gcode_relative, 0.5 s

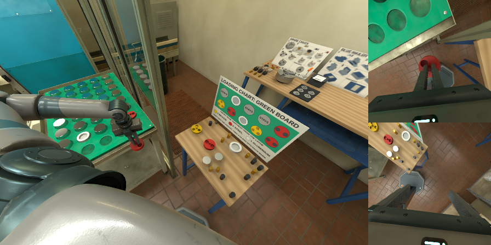R 333 -359 484, 0 0 -100, 0 -100 0, 128. L 355 447 127, 0 0 -100, 69 -73 0, 13. Base. Head 25 50. Camera 123 33 763, 58 27 -77, 42 -91 0

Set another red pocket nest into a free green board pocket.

T2 G91 G1 X-43.3 Y102.1 Z-0.6 A0.2 B-0.2 C20.6 S0.0
